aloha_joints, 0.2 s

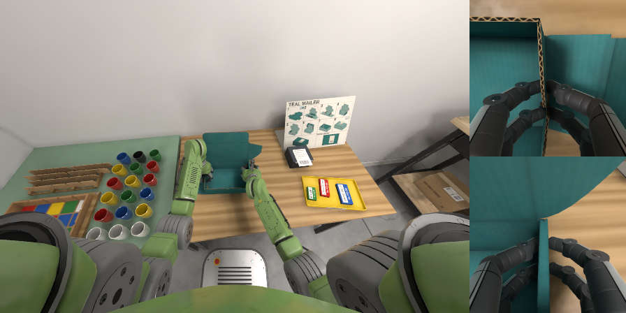R joints -21 -34 58 60 145 44 -70, 562 -81 42, 77 3 -64, 4 -100 1, 4, tips 18 -13 146, 18 7 145, -18 7 145, -18 -13 145. L joints -5 -2 36 69 134 129 50, 504 161 42, 0 0 -100, -3 100 0, 0, tips 20 3 143, 18 -11 147, -18 -8 144, -18 6 143. Torso joints 763. Base. Head 0 54. Camera 105 0 799, 58 0 -81, 0 -100 0
[-0.082, -0.033, 0.624, 1.202, 2.339, 2.249, 0.880, 0.00, 0.020, 0.003, 0.143, 0.018, -0.011, 0.147, -0.018, -0.008, 0.144, -0.018, 0.006, 0.143, -0.364, -0.592, 1.016, 1.041, 2.526, 0.761, -1.226, 0.03, 0.018, -0.013, 0.146, 0.018, 0.007, 0.145, -0.018, 0.007, 0.145, -0.018, -0.013, 0.145, 0.763, 0.000, 0.000, 0.000, 0.002, 0.949]

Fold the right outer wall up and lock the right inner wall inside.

[-0.082, -0.027, 0.619, 1.196, 2.341, 2.244, 0.884, 0.00, 0.020, -0.006, 0.138, 0.017, 0.001, 0.142, -0.018, 0.008, 0.136, -0.018, -0.009, 0.136, -0.378, -0.582, 0.965, 1.050, 2.455, 0.696, -1.115, 0.00, 0.018, -0.001, 0.142, 0.018, -0.004, 0.140, -0.018, -0.006, 0.139, -0.018, -0.003, 0.141, 0.762, 0.000, 0.000, 0.000, 0.002, 0.949]
